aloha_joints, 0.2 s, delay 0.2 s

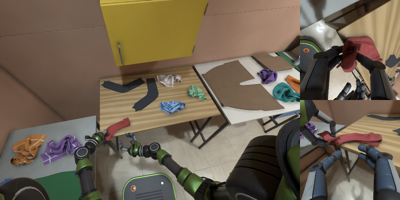R joints -35 -12 79 96 -44 -9, 418 116 815, 75 59 -29, 62 -79 0, 39, tips 0 -29 146, 12 28 147, -12 28 147. L joints 22 -20 100 68 -48 98, 453 240 800, 41 -20 -89, 80 -39 46, 7, tips 0 11 142, 12 -14 145, -12 -13 145. Torso joints 682. Base. Head -9 54. Camera 103 -10 1678, 57 -9 -81, -15 -99 0
[0.384, -0.343, 1.753, 1.182, -0.832, 1.712, 0.06, 0.000, 0.011, 0.142, 0.012, -0.014, 0.145, -0.012, -0.013, 0.145, -0.607, -0.207, 1.372, 1.674, -0.762, -0.165, 0.31, 0.000, -0.029, 0.146, 0.012, 0.028, 0.147, -0.012, 0.028, 0.147, 0.682, 0.000, 0.000, 0.000, -0.152, 0.951]

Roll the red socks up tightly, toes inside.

[0.370, -0.335, 1.769, 1.120, -0.836, 1.780, 0.01, 0.000, 0.008, 0.143, 0.012, -0.009, 0.145, -0.012, -0.010, 0.145, -0.607, -0.207, 1.372, 1.674, -0.761, -0.165, 0.31, 0.000, -0.029, 0.146, 0.012, 0.028, 0.147, -0.012, 0.028, 0.147, 0.682, 0.000, 0.000, 0.000, -0.152, 0.949]
